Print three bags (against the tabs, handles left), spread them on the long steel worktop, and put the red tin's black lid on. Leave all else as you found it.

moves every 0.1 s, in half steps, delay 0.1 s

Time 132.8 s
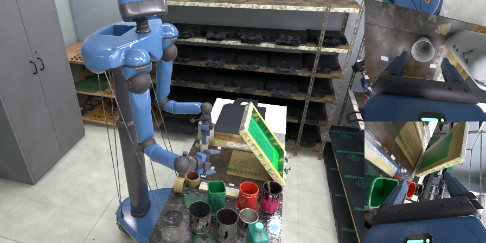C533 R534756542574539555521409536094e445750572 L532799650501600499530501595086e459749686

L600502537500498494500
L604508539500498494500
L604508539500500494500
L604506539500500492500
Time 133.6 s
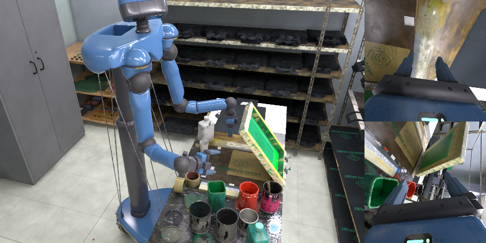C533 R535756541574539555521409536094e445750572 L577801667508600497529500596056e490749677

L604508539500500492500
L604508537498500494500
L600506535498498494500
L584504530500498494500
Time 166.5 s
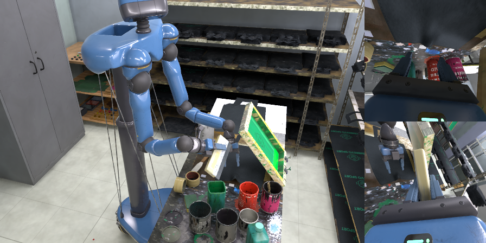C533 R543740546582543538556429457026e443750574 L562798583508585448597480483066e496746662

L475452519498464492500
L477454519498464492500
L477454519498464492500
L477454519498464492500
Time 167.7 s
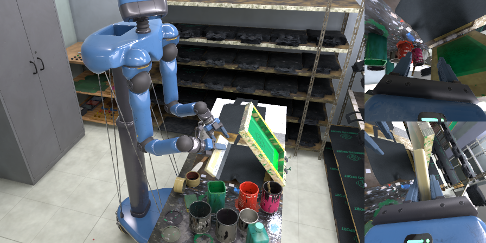C533 R543740546582543538556429457026e443750574 L551763595556577468575471560066e476750675

L524422501480470507500
L528420499480472509500
L530418496478472509500
L532420494478472509500
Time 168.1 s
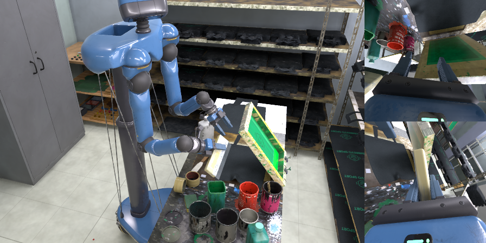C533 R543740546582543538556429457026e443750574 L556745595558575469560486579066e483749666

L528432497482476507500
L520448497486482505500
L510468499492490502500
hold
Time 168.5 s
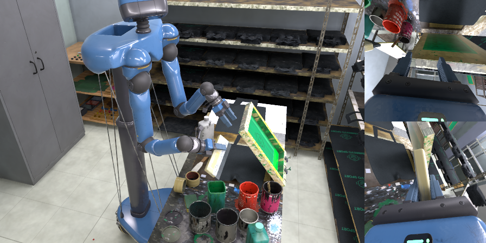C533 R543740546582543538556429457026e443750574 L562732594559574469546499589066e491746656

hold
L500500500500500500500
hold
hold
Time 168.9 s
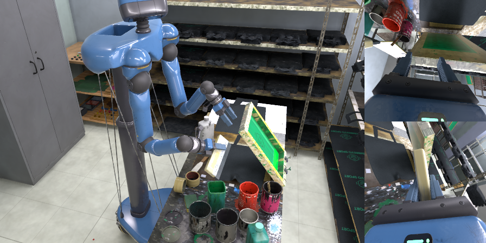C533 R543740546582543538556429457026e443750574 L562731594559574469546500589066e492745655

L526486493500494502489
L553474485500490504500
L575464480502486506500
L585462478504482508500
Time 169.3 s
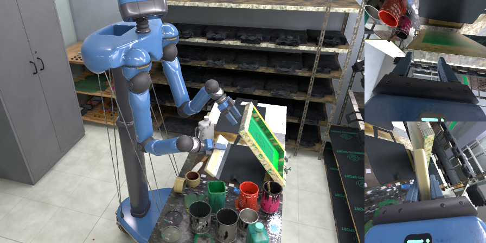C533 R543740546582543538556429457026e443750574 L570728592559576473541500591066e497743650

L573482480505482510500
L551510487505486512500
L510540499505494514500
L471560512505498514500
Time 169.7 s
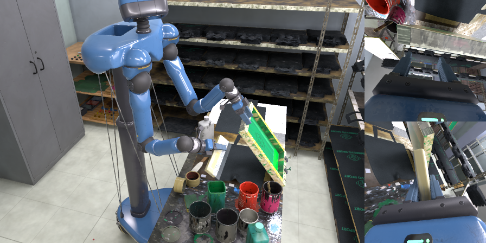C533 R543740546582543538556430457026e443750574 L584726588555582483530500595059e510733640

L441570519503500512500
L425574524503500512500
L421578524503500512500
L425580522505500512500
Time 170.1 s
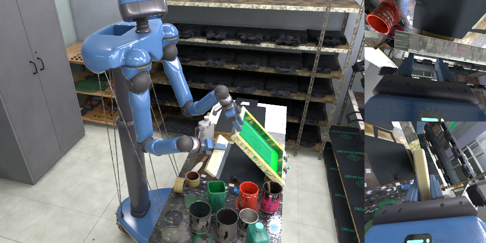C533 R543740546582543538556429457026e443750574 L571741592547587485530500595055e503739646

L429584522505500514500
L433588521503500514500
L439592519503500512500
L443594519503500512500
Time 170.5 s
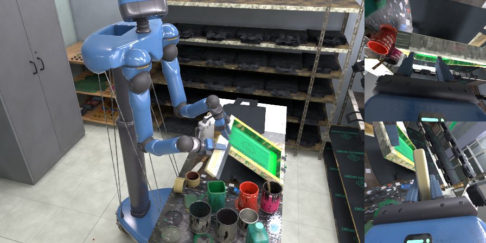C533 R543740546582543538556429457026e443750574 L556760597539591488530500596055e491746657

L447598517503500514500
L453600514505500514500
L461598512505500512500
L467596512503500512500
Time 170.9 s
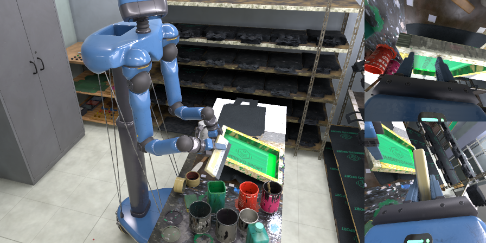C533 R543740546582543538556429457026e443750574 L545781600531595491530500596055e483749666

L472588509503500510500
L478578507503500510500
L484568505502502508500
L488562505502502508500
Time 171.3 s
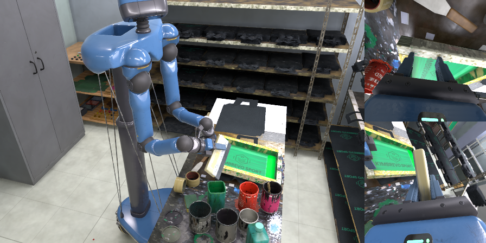C533 R543740546582543538556429457026e443750574 L540800602524597493530500595055e479750671

L490558503502500508500
L490550503
L494530502500500502500
hold
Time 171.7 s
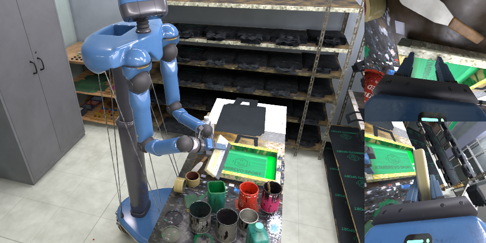C533 R543740546582543538556429457026e443750574 L538811602520598494530500595055e479750671

hold
hold
hold
R525502513498500502500 L502478508496506494500
R551504525496498504500 L509450516491512486500
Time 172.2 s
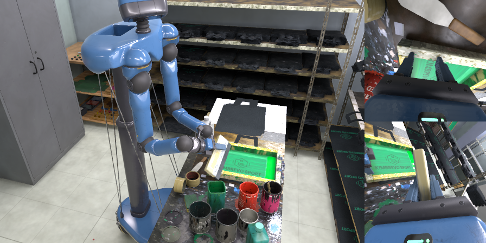C533 R543740546582543538556429457026e443750574 L538811602520598494530500595055e479750671

R572506534496498504500 L515426523487516481500
R584508542496498506500 L520414533485520477500
R590508543494498506500 L524414547487520477500
R590506543494498506500 L529418559487516479500
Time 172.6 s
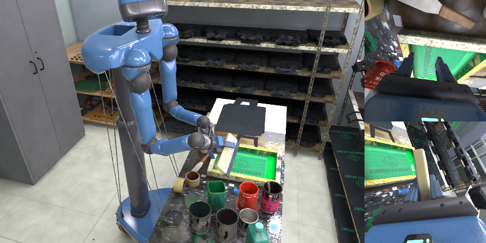C533 R558742553580546538560431459026e451750570 L541797608531593482541504591055e472750680

R590508543494498508500 L530422569489514483500
R590508543494498506500 L532426572491512484500
R590508543494496506500 L532428574491512484500
R590510543496498508500 L532428574491512484500
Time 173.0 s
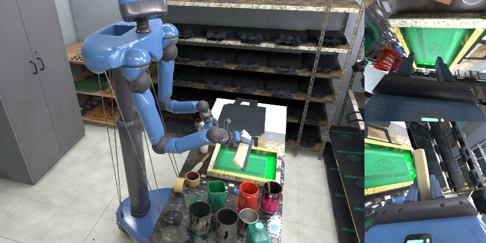C533 R578744563576552538564433463026e466747567 L547779622541586470552505585055e463749687

R587512550494498506500 L532428574491512484500
R583516554494498506500 L530430573491512484500
R579520558494498506500 L530430573491512484500
R573524562494498506500 L530428575491512486500
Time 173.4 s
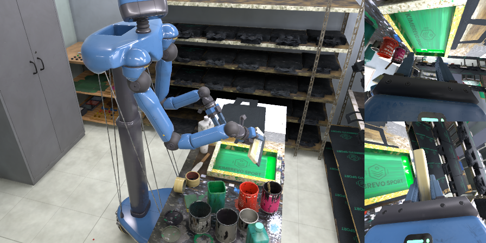C533 R598747574572557538569435467026e482741567 L554763639547578460561505579055e456749684

R568528569494498508500 L530428575491510486500
R564532571494496508500 L530430575493510484500
R558536575496496506500 L532430574493512484500
R552538577496498506500 L530432571491512486500
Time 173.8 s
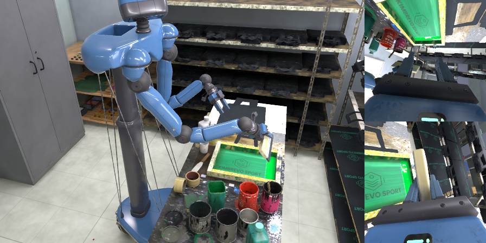C533 R613754589568563538573439471026e495733572 L561747655551570450568502573055e464750678

R550540578494498506500 L523444559491510490500
R548538576494498506500 L516458545496506492500
R539530562496498504500 L509476524498502496500
R528520545496500504500
